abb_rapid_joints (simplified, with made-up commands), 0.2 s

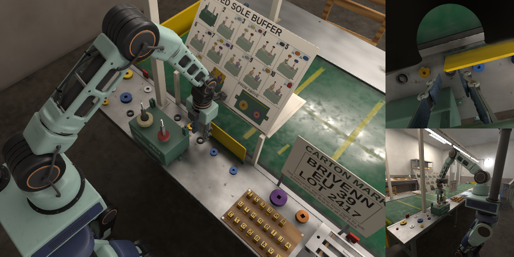R joints 6 49 1 101 0 31 -6, 528 -47 55, 0 1 -100, 1 -100 -1, 43. Torso joints 398. Base. Camera 36 -508 1060, 40 41 -82, 72 -70 0
MoveAbsJ [6.3,49.2,0.9,100.5,-0.3,30.5,-6.1], v10, fine, tool0;
g_MoveTo 43.1;
Set_torso [398.1];
Set_base [0.0,0.0,0.0];

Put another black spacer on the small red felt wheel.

MoveAbsJ [6.3,51.6,0.8,100.2,-0.5,27.9,-6.1], v150, fine, tool0;
Set_base [-0.1,0.1,0.0];
